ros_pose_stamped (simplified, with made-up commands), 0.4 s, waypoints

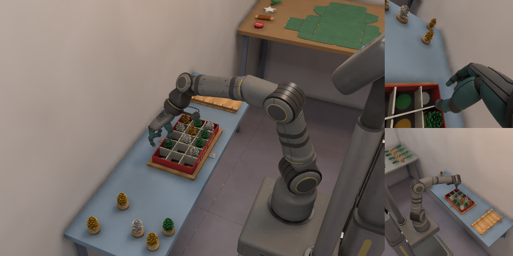R 499 43 86, -1 0 -100, 70 71 -1, 22, tips 13 15 105, 12 63 106, 5 37 60. Base. Camera 13 876 966, 31 -69 -65, -91 -41 0
pose: {position: {x: 0.4988, y: 0.0433, z: 0.0857}, orientation: {x: -0.378, y: -0.926, z: 0.002, w: 0.002}}
gripper: {position: 0.0224}
thumb: {thumb_x: 0.0127, thumb_y: 0.0152, thumb_z: 0.1045}
index: {index_x: 0.0124, index_y: 0.0633, index_z: 0.1055}
middle: {middle_x: 0.0053, middle_y: 0.0372, middle_z: 0.0599}
base: {forward: 0.0000, left: 0.0000, turn_left: 0.000}

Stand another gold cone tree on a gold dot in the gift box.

pose: {position: {x: 0.5132, y: 0.2224, z: 0.0872}, orientation: {x: -0.379, y: -0.926, z: 0.000, w: 0.000}}
gripper: {position: 0.0226}
thumb: {thumb_x: 0.0128, thumb_y: 0.0157, thumb_z: 0.1046}
middle: {middle_x: 0.0047, middle_y: 0.0370, middle_z: 0.0615}
base: {forward: 0.0001, left: -0.0001, turn_left: 0.000}
